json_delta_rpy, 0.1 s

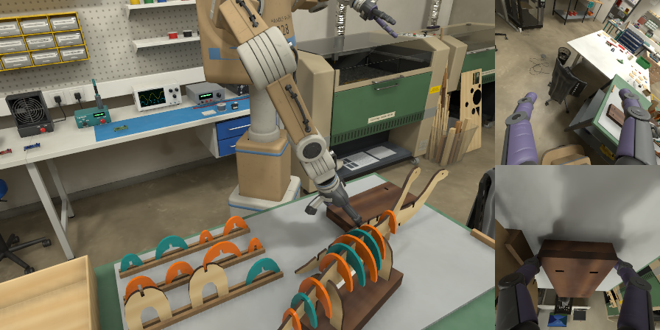R 350 -356 38, 30 36 -88, -76 65 0, 103, tips 0 -60 147, 0 60 147. L 425 293 438, 78 -35 -52, -12 -90 43, 126, tips 0 75 146, 0 -74 147. Base. Camera 381 -1117 619, -33 81 -49, 94 35 -6

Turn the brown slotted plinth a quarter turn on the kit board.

{"right": {"grip": 0.71, "thumb": {"thumb_x": 0.0, "thumb_y": -21.7, "thumb_z": 1.5}, "index": {"index_x": 0.0, "index_y": 32.2, "index_z": 4.3}}}
